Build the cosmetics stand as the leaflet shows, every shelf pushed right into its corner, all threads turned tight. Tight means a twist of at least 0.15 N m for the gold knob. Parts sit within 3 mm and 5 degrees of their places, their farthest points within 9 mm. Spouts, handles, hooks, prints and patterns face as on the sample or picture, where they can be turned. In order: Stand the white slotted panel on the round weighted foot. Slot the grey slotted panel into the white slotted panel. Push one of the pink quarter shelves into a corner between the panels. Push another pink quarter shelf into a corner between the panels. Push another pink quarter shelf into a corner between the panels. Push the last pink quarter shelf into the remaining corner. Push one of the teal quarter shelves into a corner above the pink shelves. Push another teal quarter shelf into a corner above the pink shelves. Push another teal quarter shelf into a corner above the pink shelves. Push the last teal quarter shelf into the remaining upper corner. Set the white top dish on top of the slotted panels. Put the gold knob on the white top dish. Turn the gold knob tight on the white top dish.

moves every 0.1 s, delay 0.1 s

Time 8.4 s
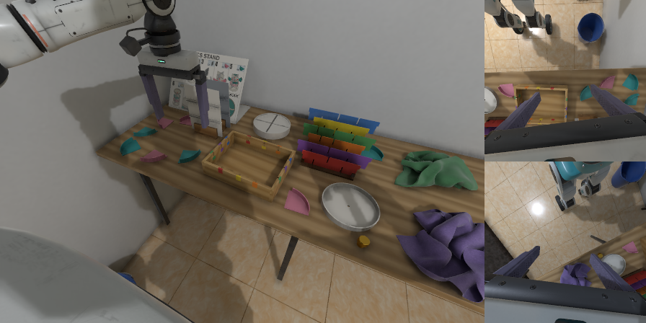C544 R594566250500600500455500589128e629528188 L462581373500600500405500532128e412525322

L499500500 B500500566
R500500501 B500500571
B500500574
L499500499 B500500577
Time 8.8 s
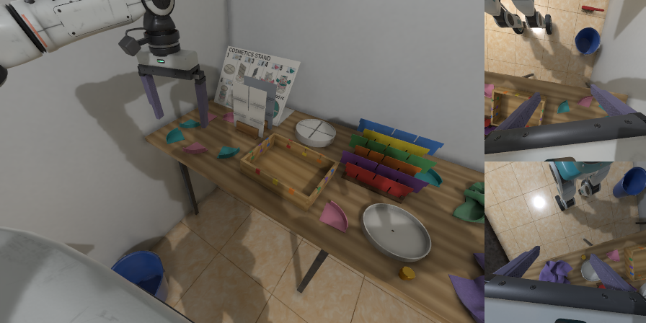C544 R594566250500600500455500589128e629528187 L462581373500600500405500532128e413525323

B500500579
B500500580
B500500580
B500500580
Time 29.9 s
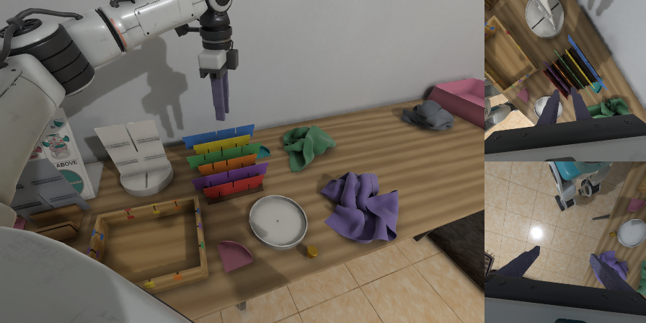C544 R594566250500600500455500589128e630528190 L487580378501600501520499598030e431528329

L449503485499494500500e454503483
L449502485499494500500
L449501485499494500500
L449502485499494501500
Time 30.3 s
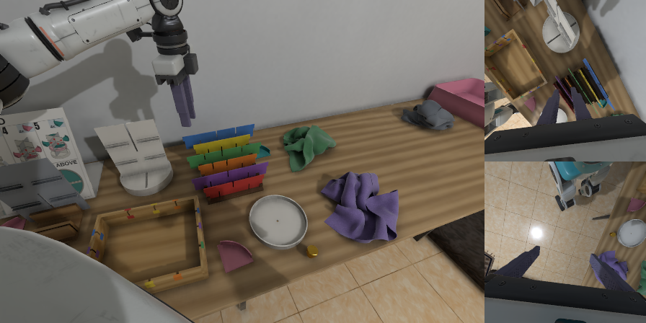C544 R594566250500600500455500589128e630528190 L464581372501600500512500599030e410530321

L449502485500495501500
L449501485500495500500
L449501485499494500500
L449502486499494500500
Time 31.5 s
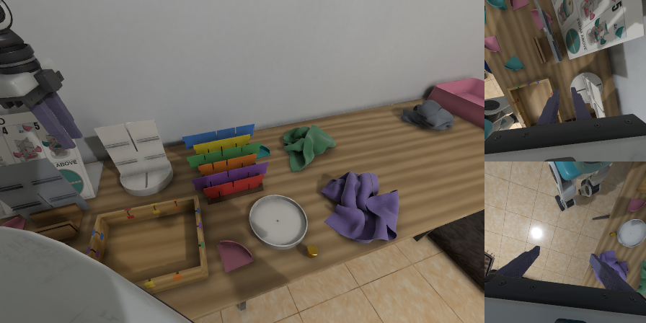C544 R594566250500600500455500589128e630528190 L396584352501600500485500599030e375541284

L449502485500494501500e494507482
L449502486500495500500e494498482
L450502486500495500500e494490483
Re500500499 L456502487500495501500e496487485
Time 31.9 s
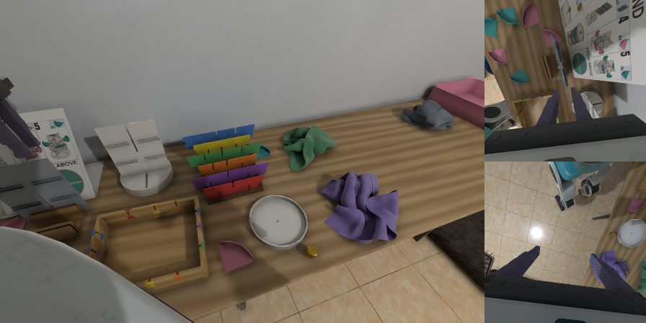C544 R594566250500600500455500589128e630528190 L373585346501600500476500597030e372543275

L463501490500495501500e498488490
L474500493e499493495
L485501496500498501500e500497497
L493501498
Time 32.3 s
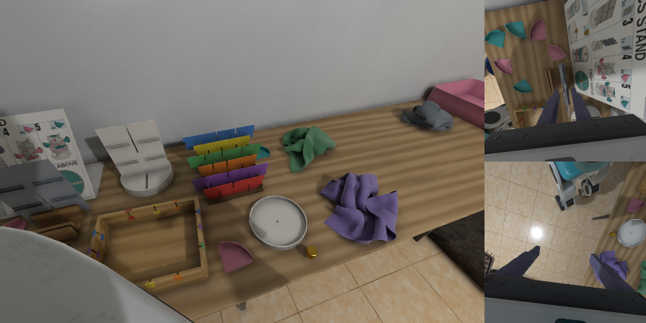C544 R595567250500600500455500589128e630528190 L356586341502600500470501595030e371539271

L498499500500500501500
hold
hold
L500501500
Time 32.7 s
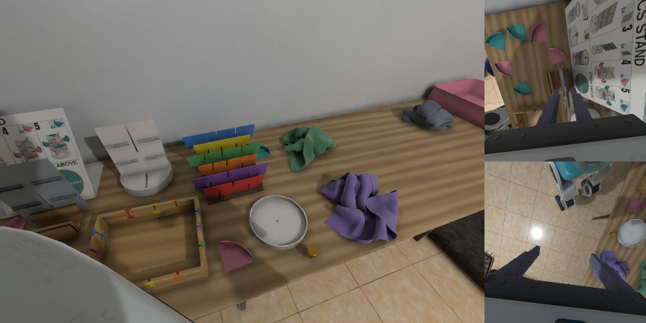C544 R594566250500600500455500589128e630528190 L355585341501600500469500595030e371538271

hold
hold
hold
L501503499
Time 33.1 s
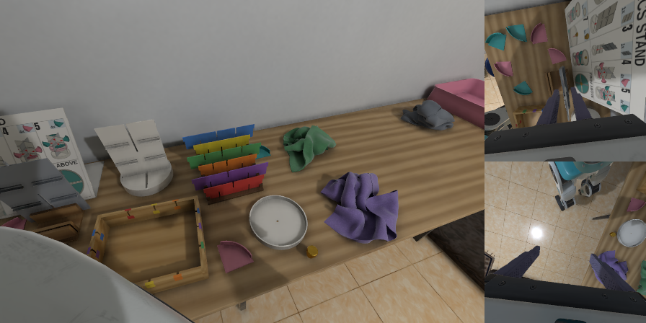C544 R594566250500600500455500589128e630528190 L355586341500600500469500595030e371538271

L502508498
L501514498
L500518499
L501518500
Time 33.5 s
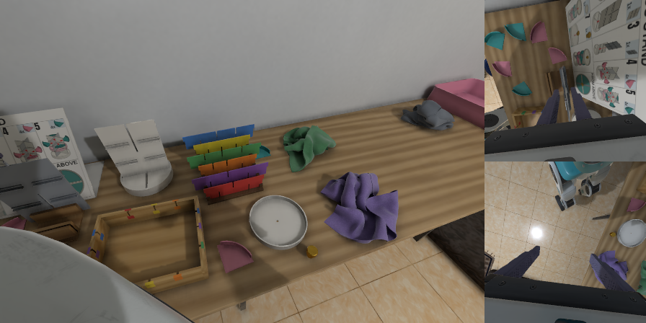C544 R594566250500600500455500589128e630528190 L355590340500600500469500595030e371538269

L500516500
L500515500
L500515500
L500515500
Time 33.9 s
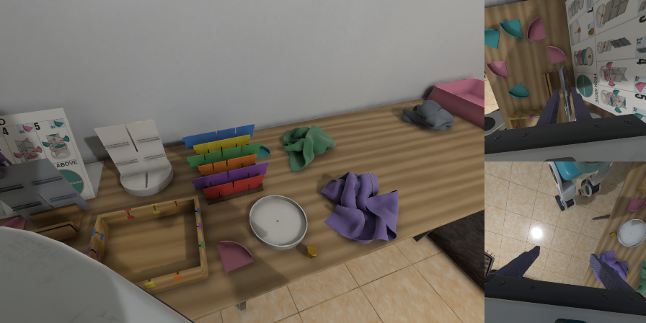C544 R594566250500600500455500589128e630528190 L355597340500600500469501595030e370539268

L500515500
L500512500
L500509500
L500505500
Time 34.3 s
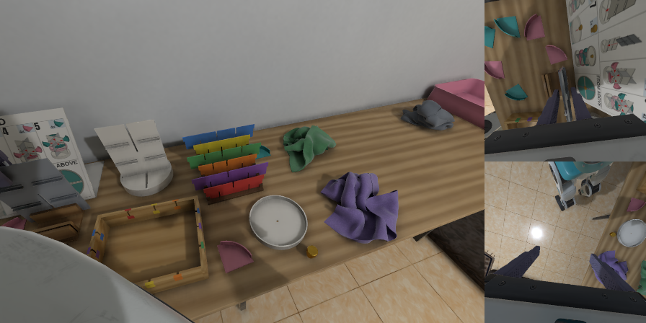C544 R594566250500600500455500589128e630528190 L355603340500600500469500595030e370539267

hold
hold
L500500501500500500470
hold
hold
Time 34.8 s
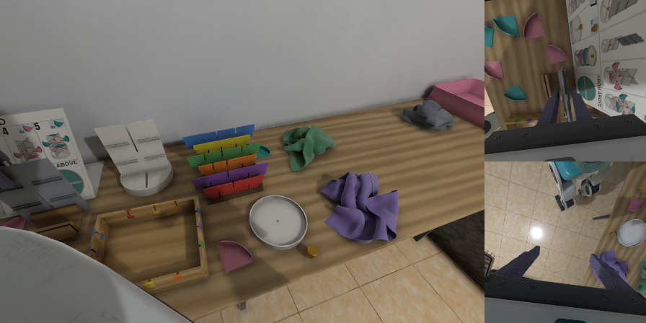C544 R594566250500600500455500589128e630528190 L355604340500600500469500595030e370539267

hold
hold
L500500500
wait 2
L500493500
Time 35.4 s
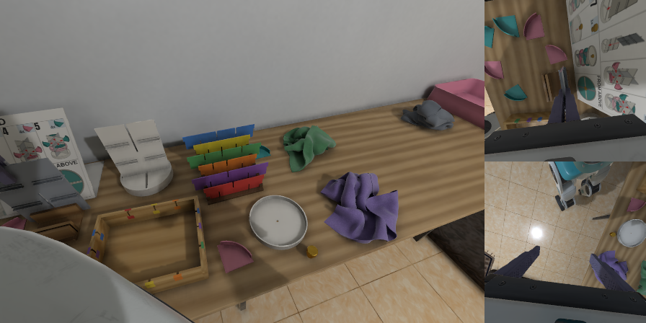C544 R594566250500600500455500589128e630528190 L355604340500600499469501595004e370539267

L500485500
L500475500
L501468500
L501472500
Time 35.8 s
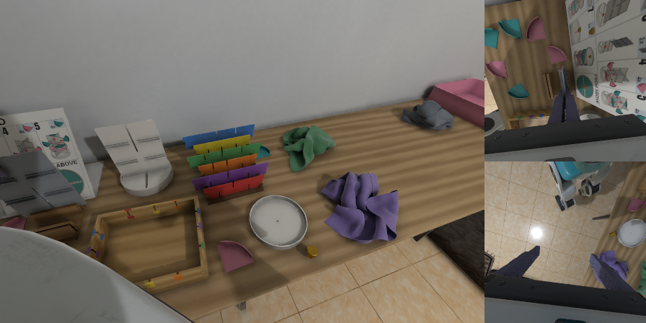C544 R595566250500600500455500589128e630528190 L355596340500600500469501595004e370539267

L500481500
L499491500
L500497500
hold
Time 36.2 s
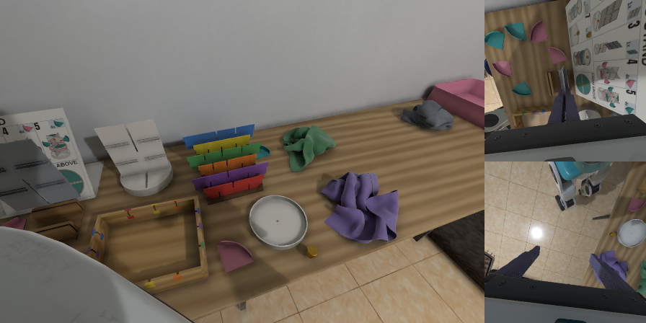C544 R595566250500600500455500589128e630528190 L355589340500600500469501595004e371538269

hold
L500497500
L500494500
L500489500
L500486500
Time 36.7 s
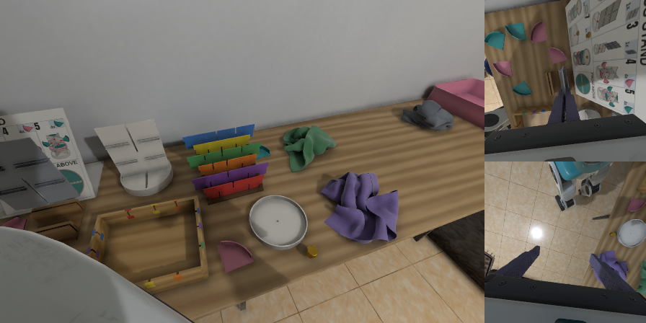C544 R595566250500600500455500589128e630528190 L355588340500600500469500595004e371537269

L500488500
L500492500
L500496500
hold
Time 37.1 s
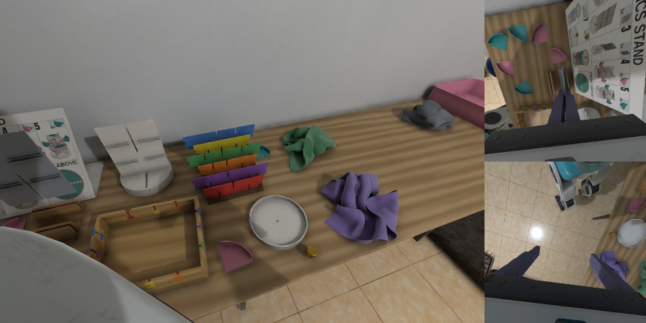C544 R594566250500600500455500589128e630528190 L355583340500600500469500595004e371537270

hold
B501500505
B505500519
L499500499 B509500537
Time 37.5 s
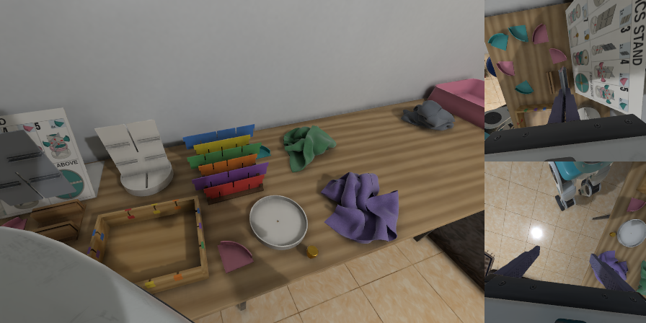C544 R594566250500600500455500589128e630528190 L355583340500600500469500595004e371537270

R500500502 B512501551
B513501555
B512500549
B509500536
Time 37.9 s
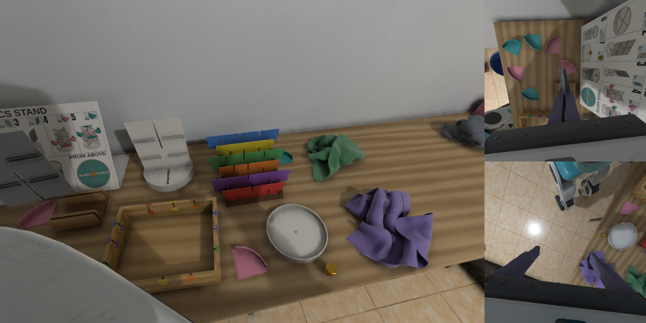C544 R595566250500600500455500589128e630528190 L355583340500600500469500595004e371537270

B504500518
R500500499 L501499500
R500500498 L501499500
hold
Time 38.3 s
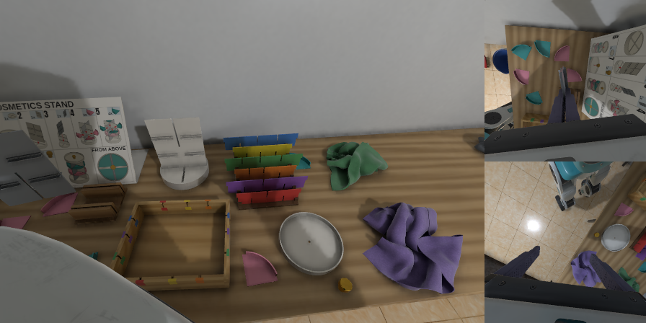C544 R595566250500600500455500589128e630528190 L355583340500600500469500595004e371537270

hold
hold
L500499500
hold
hold
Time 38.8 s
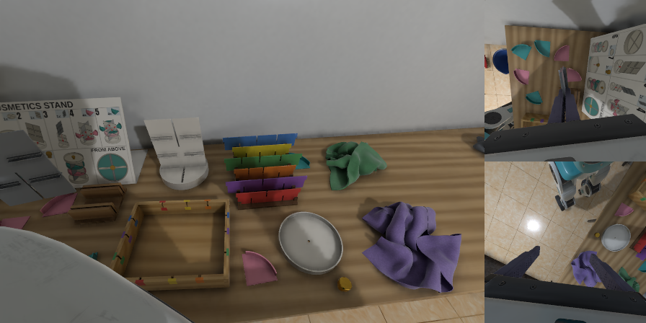C544 R595566250500600500455500589128e630528190 L355583340500600500469500595004e371537270

L501501505
L503503511
L507505522
L511506532
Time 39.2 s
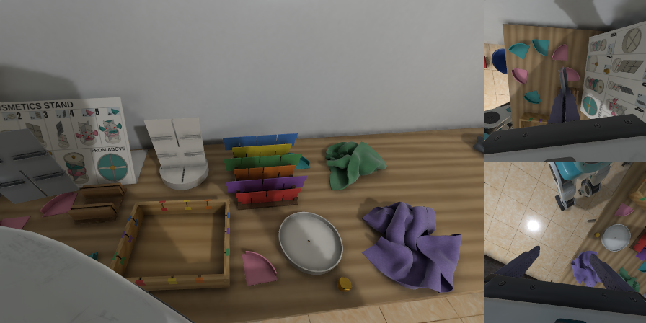C544 R595566250500600500455500589128e630528190 L356584344500600499469501595004e371537273

L516504541
L520501545
L524495545
L528488542
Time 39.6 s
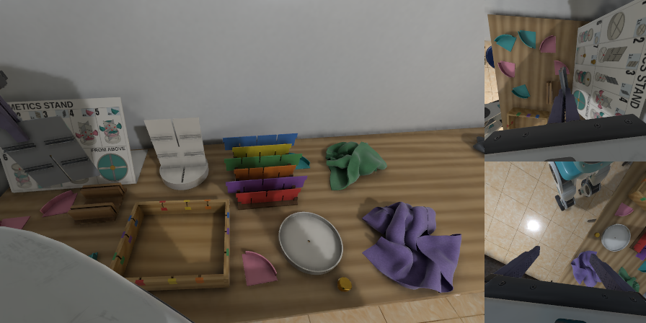C544 R595566250500600500455500589128e630528190 L364585362501600499469501595004e378538289

L531479535
L532472527
L530469518e521485521
L527470511e513479510
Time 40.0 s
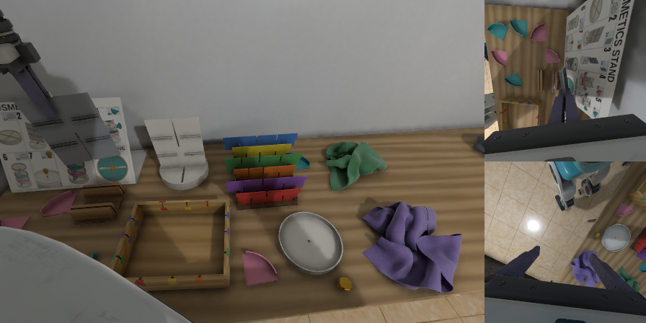C544 R595566250500600500455500589128e630528190 L378575376500600499469501595004e390537307

L524470506500499500500e510476505
L523469502500495499500e508473502
L523467500500493499500e508471500
L523466499501489500500e507470498
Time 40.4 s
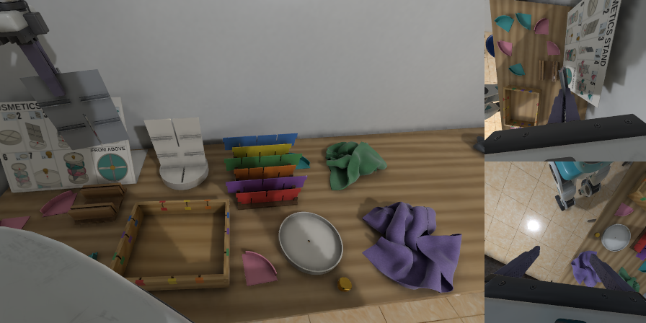C544 R595566250500600500455500589128e630528190 L388562378500600499465501594004e395527310

L523466498500485500500e511469498
L522466497500483500500e513469498
L521467497500482500500e515470498
L522468497500481500500e517471498
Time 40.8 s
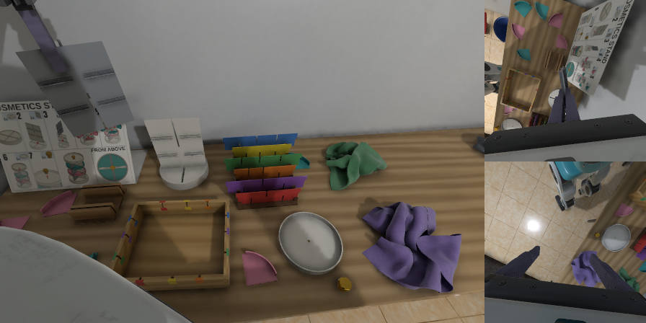C544 R595566250500600500455500589128e630528190 L398547377500600500444500583004e400513310

L523468497500481500500e520472499
L526470498500482500500e523474499
L528473499500482500500e526476500
L531477501500482500500e527480501
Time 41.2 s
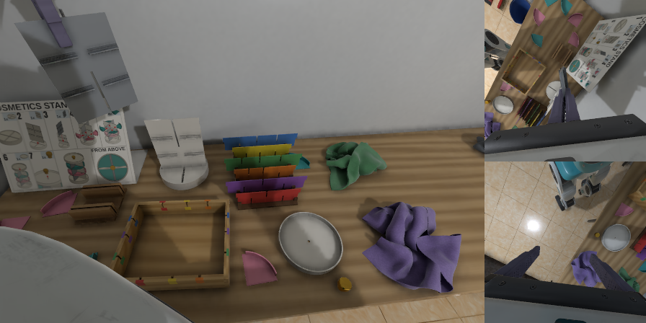C544 R595566250500600500455500589128e630528190 L409534376500600500423500564004e409501309

L534481502500482500500e526486502
L536489503500482500500e522491504
L538496505500482500500e517496505
L538504506500482500500e511502506
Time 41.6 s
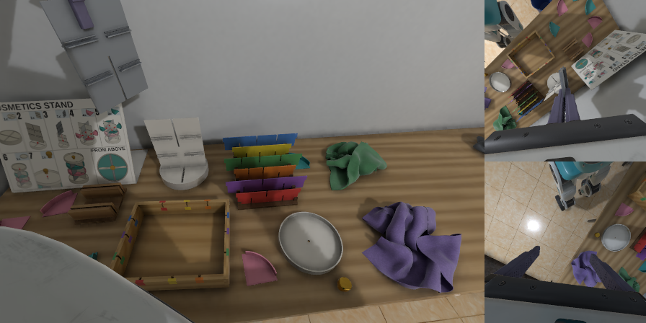C544 R595566250500600500455500589128e630528190 L424527377500600500408500539004e420494310

L536512507500482499500e506506507
L533518507500482499500e502510508
L530521508500482499500e501511509
L526522508500483500500e503510508
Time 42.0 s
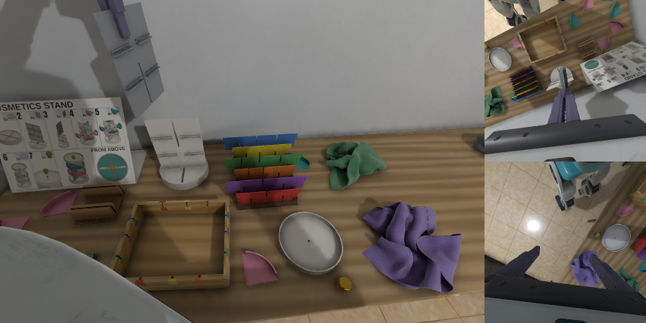C544 R595566250500600500455500589128e630528190 L440533380500600500401500513004e423496313

L522521506500485500500e503507505
L516516505500489500500
L509509503500493499500
L504505501
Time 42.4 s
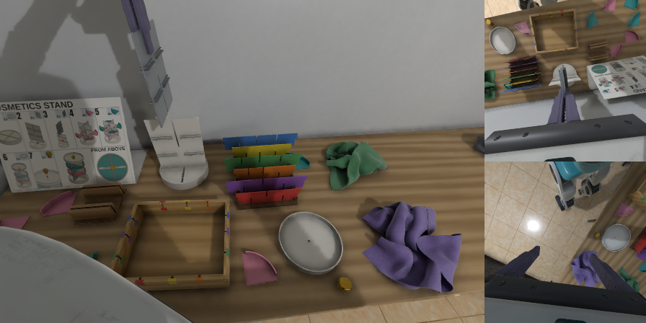C544 R595566250500600500455500589128e630528190 L449541383500600500400500493004e425499316

L501502501501499500500
hold
hold
hold
hold
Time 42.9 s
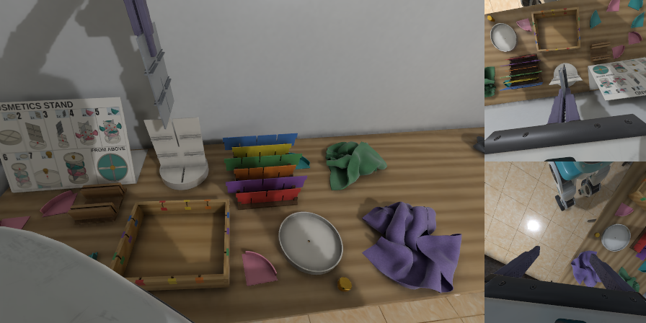C544 R595566250500600500455500589128e630528190 L449542383500600500400500491004e425500316

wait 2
L500501500
L500502500
L500503500499500500500
L500503500
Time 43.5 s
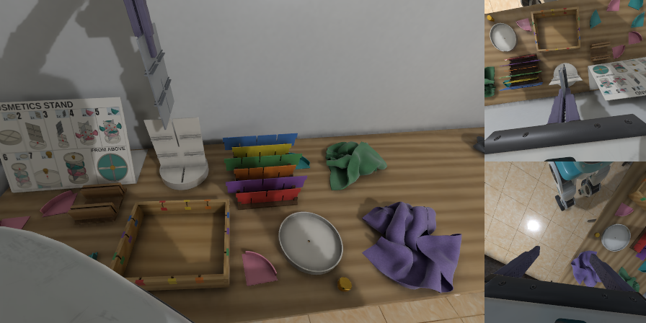C544 R595566250500600500455500589128e630528190 L449543383500600500400500491004e425500316

L500503501
L500504501
L500504500
L500504499
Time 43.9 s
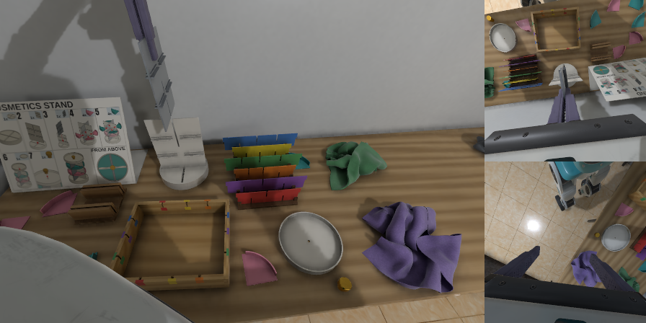C544 R595566250500600500455500589128e630528190 L449545383500600499400500491004e425501317

L500504500
L500504500
L500505500
L500504500
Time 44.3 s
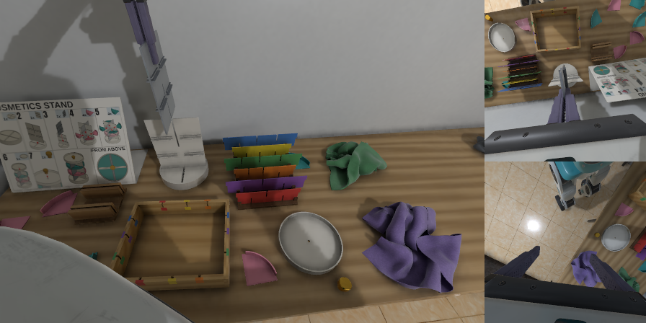C544 R595566250500600500455500589128e630528190 L449547383500600499400500491004e423502317

hold
hold
L500502500
L500506500
L500512500
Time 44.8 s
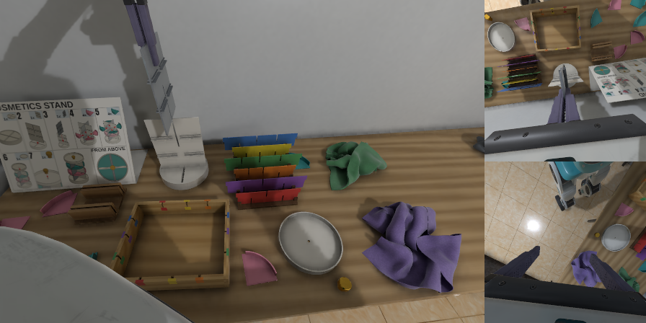C544 R595566250500600500455500589128e630528190 L449548383500600500400500491004e422502317

L500520499
L499526500
L499528500
L500529500
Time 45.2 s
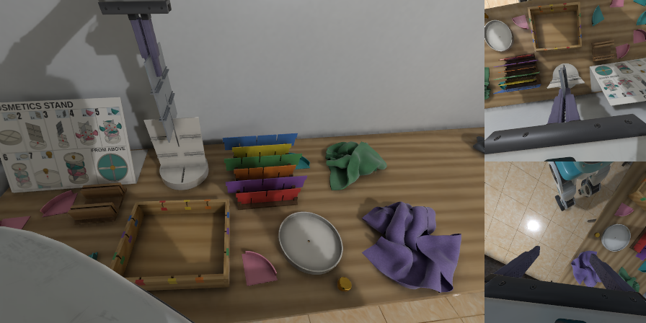C544 R595566250500600500455500589128e630528190 L449555383500600500400500491004e418505317

L500529499
L500527499e491515503
L500521500e493515504
L500515500
